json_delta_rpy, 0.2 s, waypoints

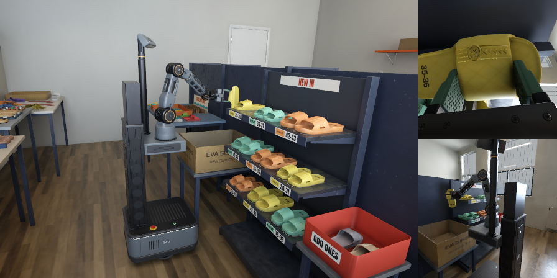R 590 88 1122, 97 -22 -7, 9 7 99, 69. Base. Camera -360 -1817 1375, 37 89 -27, 93 -37 3

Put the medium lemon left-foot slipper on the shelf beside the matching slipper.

{"arm": {"position": {"x": 10.0, "y": -38.2, "z": 41.2}, "rotation": {"roll": 14.6, "pitch": -6.9, "yaw": -11.5}, "grip": 0.63}}
